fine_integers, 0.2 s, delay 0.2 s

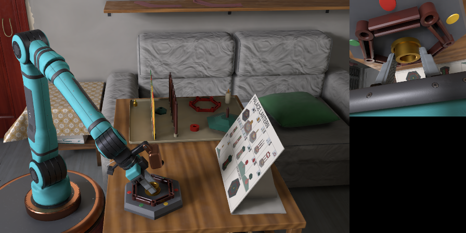R 631 -267 56, 56 17 -81, -29 96 0, 44. Base. Camera 944 -1379 931, -18 87 -46, 98 21 0
63111,-26725,5590,-3694,24919,1208,4421,0,0,0

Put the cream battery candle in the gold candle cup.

63134,-26737,6748,-3697,24915,1191,5724,-2,5,0
